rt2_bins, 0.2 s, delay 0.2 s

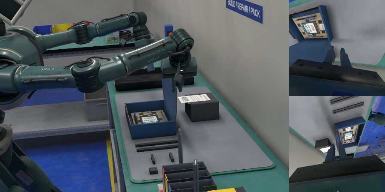R 612 -202 203, -1 50 -86, -100 0 1, 13. L 573 172 179, 17 -28 -94, 38 90 -19, 22. Base. Camera 347 -1727 684, 10 95 -31, 99 -12 -6

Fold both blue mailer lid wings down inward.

0 128 128 128 128 128 128 226 133 125 130 126 121 100 205 128 128 128
